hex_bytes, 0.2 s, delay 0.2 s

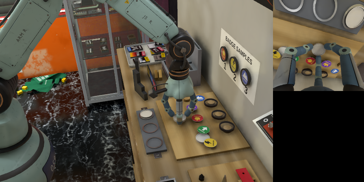R 86 597 766, 0 100 0, 11 0 99, 37, tips 0 -26 147, 23 13 147, -24 14 146. Base. Camera 629, -5 54 84, 100 9 0

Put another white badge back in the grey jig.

98E75F7A9800800800C2C800800800800800800800800800800800800
